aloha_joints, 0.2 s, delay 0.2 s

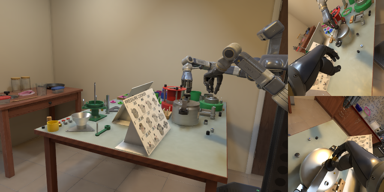R joints 14 95 -82 59 121 -79 -57, 525 31 242, -1 0 -100, -20 98 0, 11, tips 15 32 124, 24 58 125, 6 58 125, -10 43 56, -22 42 51. L joints 90 85 -54 101 116 -97 -33, 359 352 312, 0 1 -100, -62 79 0, 21, tips 15 -29 124, 24 -65 125, 6 -65 126, -10 -40 66, -22 -39 60. Torso joints 560. Base. Camera 368 1457 493, 32 -92 -21, -94 -33 4
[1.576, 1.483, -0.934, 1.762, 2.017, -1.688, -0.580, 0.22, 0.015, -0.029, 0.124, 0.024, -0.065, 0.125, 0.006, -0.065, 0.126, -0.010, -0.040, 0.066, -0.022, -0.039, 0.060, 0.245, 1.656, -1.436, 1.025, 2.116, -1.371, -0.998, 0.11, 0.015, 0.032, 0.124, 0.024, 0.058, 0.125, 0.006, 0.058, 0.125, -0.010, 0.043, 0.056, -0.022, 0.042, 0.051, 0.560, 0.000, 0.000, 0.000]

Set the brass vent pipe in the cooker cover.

[1.575, 1.487, -0.930, 1.761, 2.021, -1.690, -0.577, 0.22, 0.015, -0.029, 0.124, 0.024, -0.065, 0.125, 0.006, -0.065, 0.126, -0.010, -0.040, 0.065, -0.021, -0.039, 0.059, 0.030, 1.624, -1.440, 0.498, 2.118, -1.573, -1.390, 0.00, 0.016, 0.050, 0.118, 0.022, 0.049, 0.122, 0.005, 0.050, 0.121, -0.010, 0.042, 0.056, -0.021, 0.041, 0.051, 0.558, 0.000, 0.000, 0.000]
